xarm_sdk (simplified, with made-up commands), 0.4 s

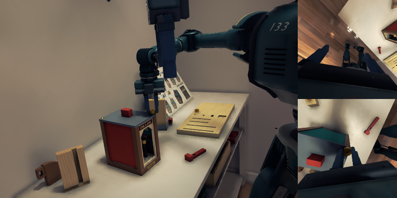R 436 -261 226, 0 0 -100, -99 12 0, 23. L 403 205 470, 0 0 -100, 0 -100 0, 110. Base. Camera 437 653 540, 1 -96 -28, -99 2 -11
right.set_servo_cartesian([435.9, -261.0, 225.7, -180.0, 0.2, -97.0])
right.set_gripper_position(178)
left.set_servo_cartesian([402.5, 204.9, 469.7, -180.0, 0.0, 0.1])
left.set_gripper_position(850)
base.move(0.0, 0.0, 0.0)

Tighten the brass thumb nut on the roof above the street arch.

right.set_servo_cartesian([436.8, -261.1, 225.8, -180.1, 0.2, -40.2])
right.set_gripper_position(298)
left.set_servo_cartesian([402.7, 204.7, 469.7, -180.0, 0.0, 0.1])
